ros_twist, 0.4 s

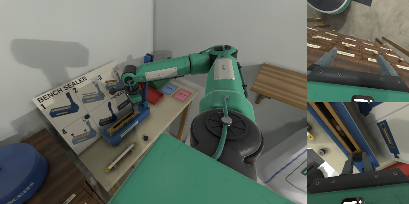R 483 -453 88, 0 0 -100, 88 -47 0, 24. L 396 420 148, 0 0 -100, 0 100 0, 110. Base. Head -56 43. Camera 109 -69 630, 40 -61 -68, -83 -56 1

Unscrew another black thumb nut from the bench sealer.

right_twist: {linear: {x: 0.000, y: 0.000, z: 0.000}, angular: {x: 0.03, y: 0.01, z: 2.10}}
right_gripper: {position: 0.018}
left_twist: {linear: {x: 0.000, y: 0.000, z: 0.000}, angular: {x: 0.00, y: 0.00, z: 0.00}}
left_gripper: {position: 0.110}
cmd_vel: {linear: {x: 0.000, y: 0.000}, angular: {z: 0.000}}
head: {pan: 0.00, tilt: 0.00}
